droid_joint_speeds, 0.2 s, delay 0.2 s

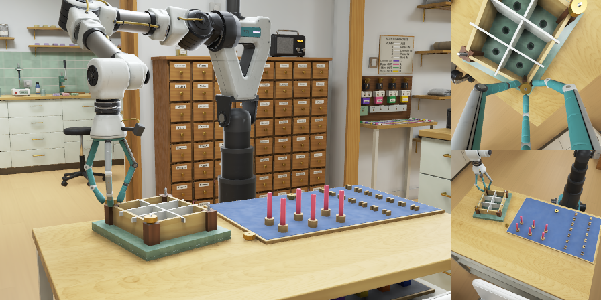R joints 27 97 -53 100 91 -63 93, 362 -660 841, 0 0 -100, 5 -100 0, 33, tips 0 -22 200, 20 11 199, -20 11 200. Torso joints 384. Base. Camera 1464 -1134 1145, -80 58 -16, 59 81 0

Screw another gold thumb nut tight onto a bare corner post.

[0.00, 0.00, 0.00, 0.00, 0.00, 0.00, 0.00, 0.94, 0.000, 0.026, -0.012, -0.045, -0.026, -0.012, 0.038, -0.021, -0.013, 0.000, 0.000, 0.000, 0.00]
